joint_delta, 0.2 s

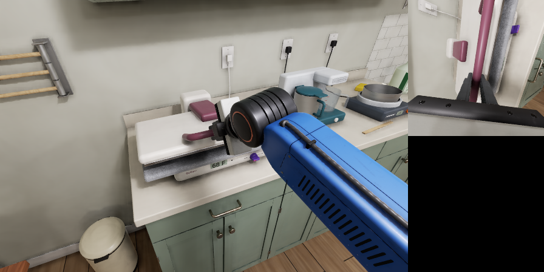R joints 37 -30 106 -9 50 101, 600 -357 217, 57 -58 -58, -41 41 -81, 22. Camera 401 116 540, 37 -75 -55, -91 -42 -5

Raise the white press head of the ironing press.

R502525430500520492494
